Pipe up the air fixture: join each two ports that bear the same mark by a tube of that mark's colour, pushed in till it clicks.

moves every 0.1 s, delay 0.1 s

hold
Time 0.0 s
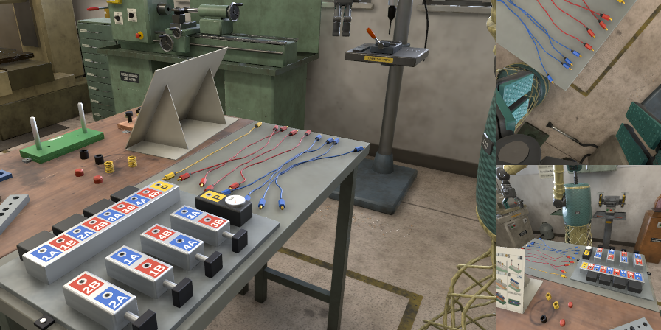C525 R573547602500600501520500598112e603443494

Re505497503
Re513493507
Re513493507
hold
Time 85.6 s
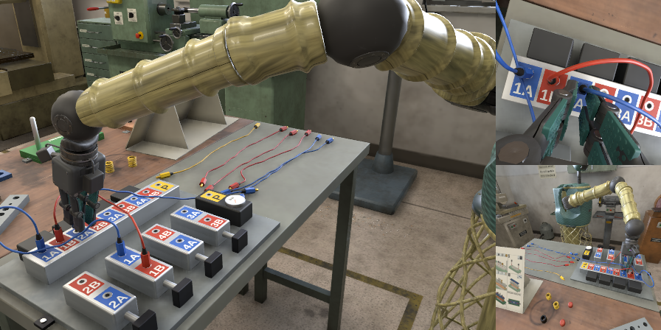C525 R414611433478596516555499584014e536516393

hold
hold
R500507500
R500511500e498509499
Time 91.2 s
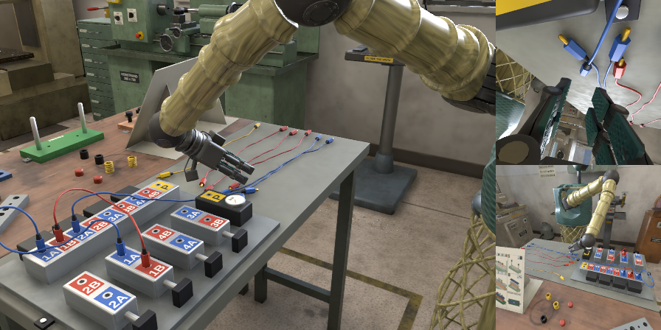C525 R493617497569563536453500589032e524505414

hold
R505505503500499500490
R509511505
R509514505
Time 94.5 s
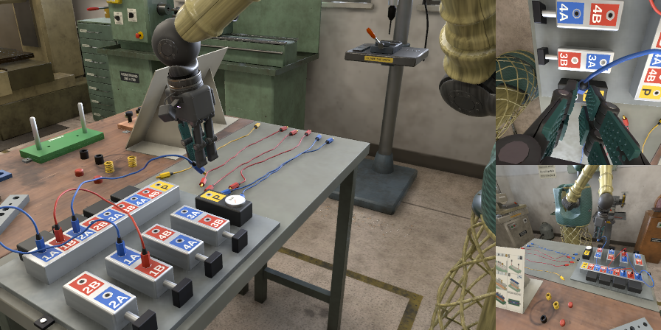C525 R473587451511599507430502571014e561459420

R474497451486494512500e498489522
R474498451485495511500e492491526
R473498450485495511500e488493530
R473499451485494511500e483496533
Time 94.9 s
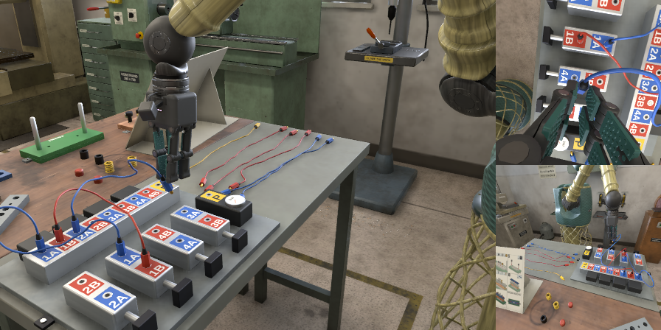C525 R462585429494599487423503564014e561455428

R473501451484494511500e478500535
R473504451484494510500
R475509454486495509500
R480517464490496506500
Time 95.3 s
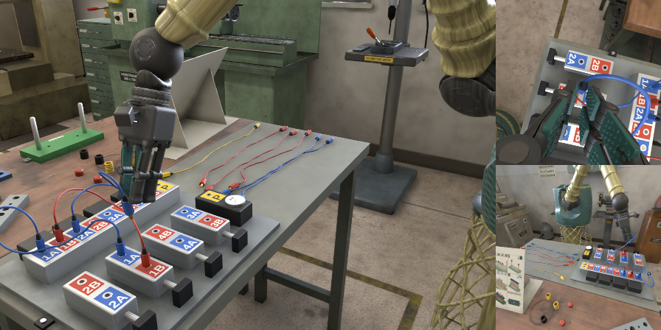C525 R450586408481592466417504556014e552455441

R487525476493498504500
R493535486e471521513
R497541494e472523508
R499539498e475521507
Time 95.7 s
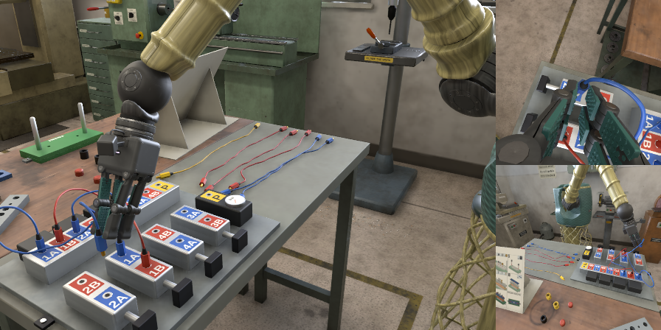C525 R443596396477587456415504552014e539463449

R500531500e481517508
R501516500e490510505
Re497503502
hold
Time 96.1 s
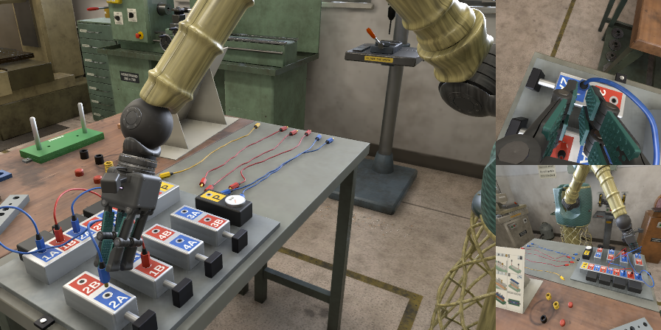C525 R443609395477586455415504552014e531470452

R501499500
hold
R500501500
R500502499
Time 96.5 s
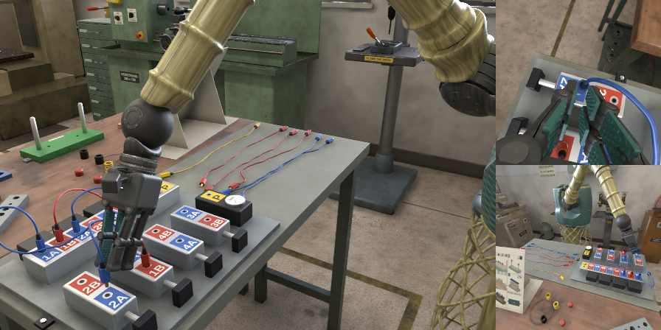C525 R443609395477586455415504552014e531470452

R500503498
R500504498
R500504499
R501505499
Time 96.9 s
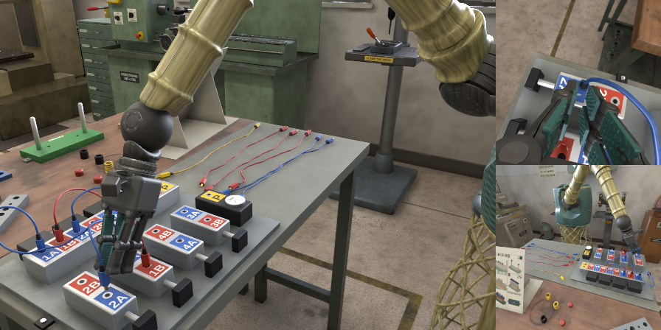C525 R443611395477587455415504552014e530471451

R501505499
R501505500
R500505500
R500505500
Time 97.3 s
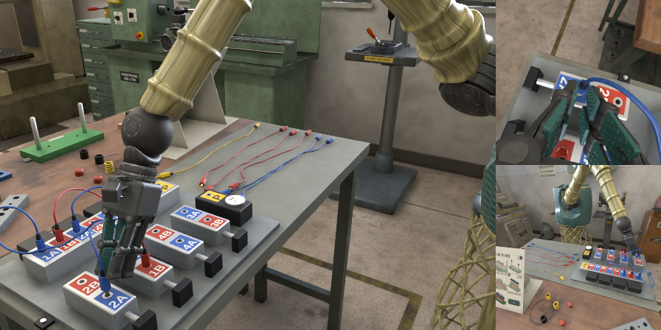C525 R443613395477586455415504552014e529472452

R500505500
hold
hold
hold
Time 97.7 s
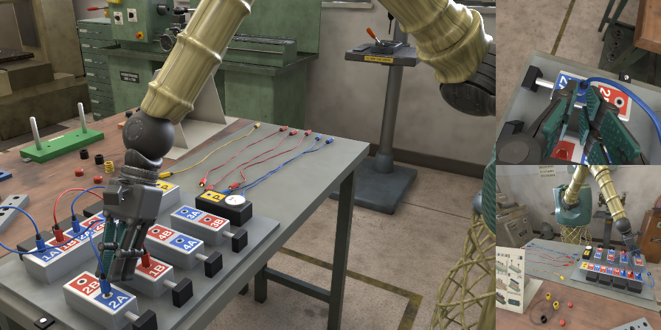C525 R443614395476586455415504552014e528473454

R500507500
R500511500
R500514499
R500516499
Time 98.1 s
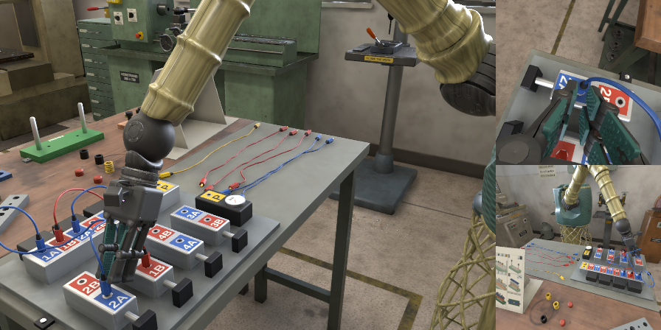C525 R443615395476586454415504552014e527474455

R500520499e494511490
R500522499e494511486
R500520500e497509483
hold
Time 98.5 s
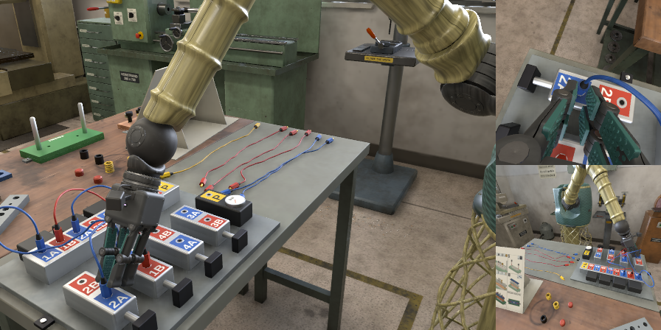C525 R443617394474585453415503552015e524476458

R500513499
R501508499
R501503501
R501499501
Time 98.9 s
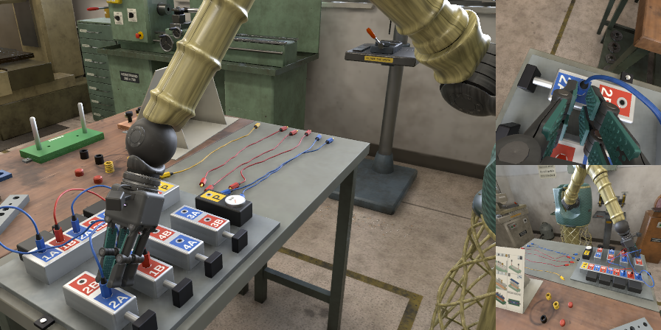C525 R443617394475585453415504552014e525475457

R501498501
hold
R501498500
hold
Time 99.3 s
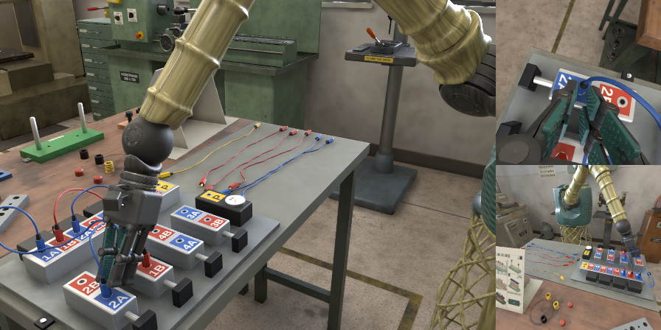C525 R443616395477586455415504552014e527474453

hold
R501498501500500500510
R501498501500500500507
hold
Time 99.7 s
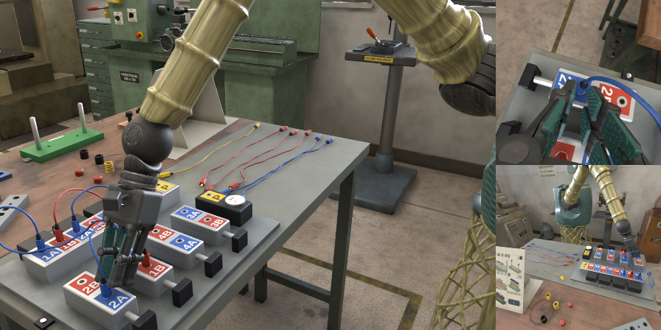C525 R443616395477586455415504552025e527474453

hold
R501494501
R503482504
R506467508e520478500
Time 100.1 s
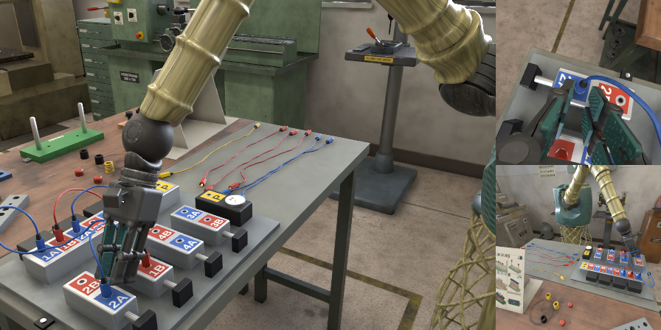C525 R443614395477587455415504552022e528473453

R508456511e528471499
R509453512501500499500e533470493
R509458513503502498500e535473484
R510469516506505496500e535480470
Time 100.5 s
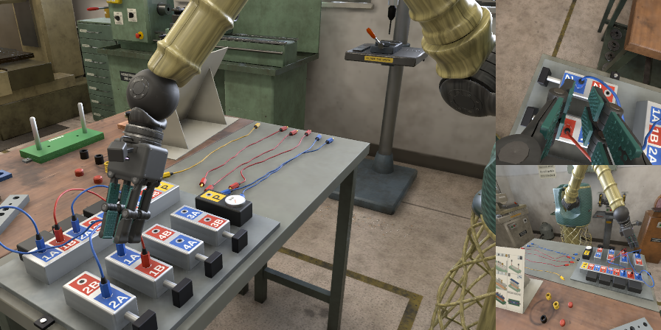C525 R446596400477587456415505553022e539462452

R512481520510507493500
R513491523512509491500
R513496523513511491500
R512499523513511490510
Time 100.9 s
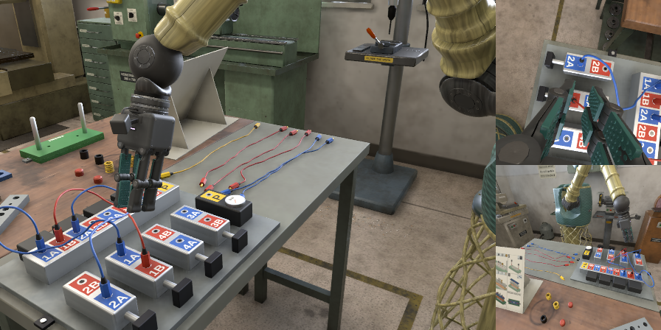C525 R452588409482594471423505563022e553456437

R512500522513511489500
R511501522512511488500e508519459
R511502522511512488500
R510503522511512488500
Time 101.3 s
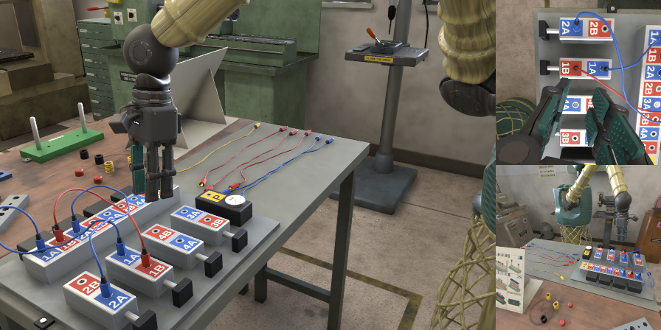C525 R457587419494599490435504576032e559461419

R510503522510512488500
R510504522509512487500
R510504521508513487500
R509504521507513487500
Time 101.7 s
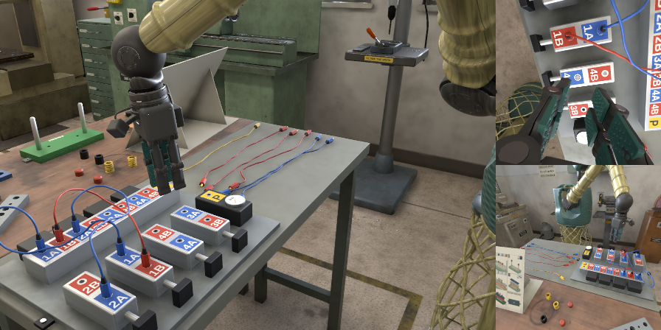C525 R461588429512599503451504587032e557469411

R509503521507513488500
R509503521506514488500e483517498
R508504520504514488500e480516502
R507504521503514488500
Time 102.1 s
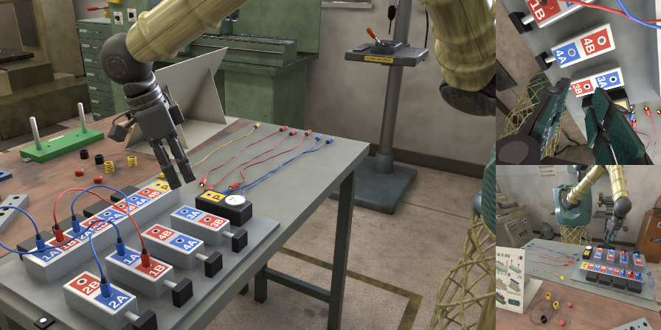C525 R465589438531595507471503596032e551475409

R508504521503515488500
R508504521502515488500
R507503520501515489500
R507504520501516489500
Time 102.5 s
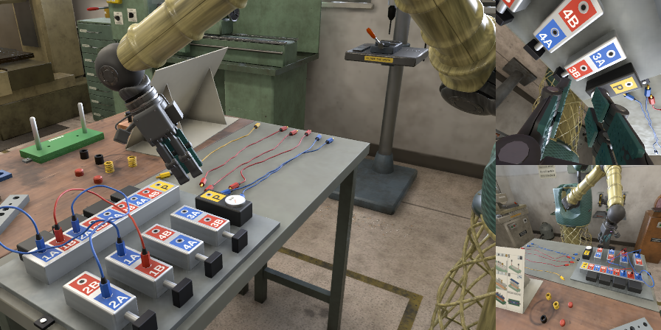C525 R468591447548588501494503600032e541480414

R507504520500516489500e480511517
R507504520499516490500
R507503520499516491500
R507503520498517491500
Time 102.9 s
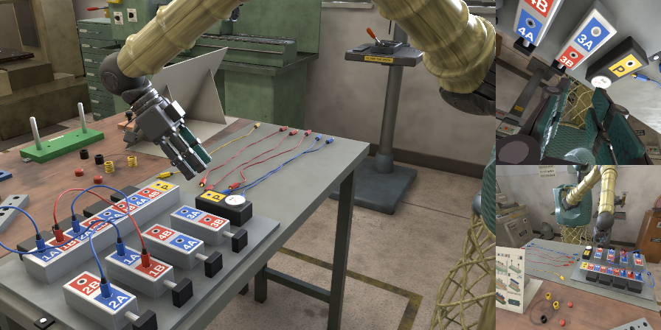C525 R471593456560579487519502598032e532484422

R507504520498517492500
R506504520497517492500e484505524
R506504520497517493500
R507504520497518493500
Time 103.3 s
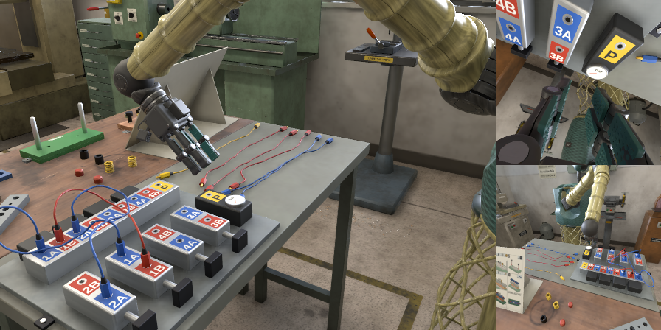C525 R474595465563571468544502590032e525486433

R507503520496518494500
R507503520496517494500
R507504519496517495500e493493539
R507503519496518496500e496489546
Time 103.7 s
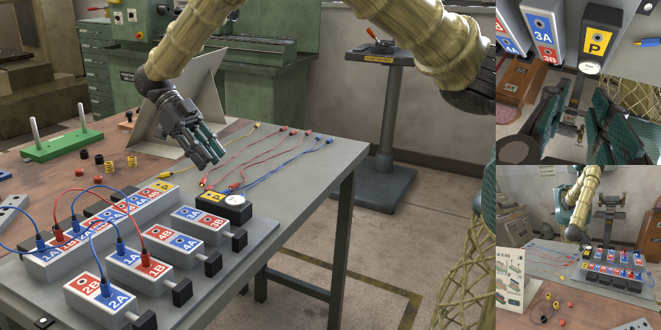C525 R477597474558563448566501575032e520486445

R507502520495518496500e497492540
R508503519495518496500
R507504518496518496500
R507504518496518497500
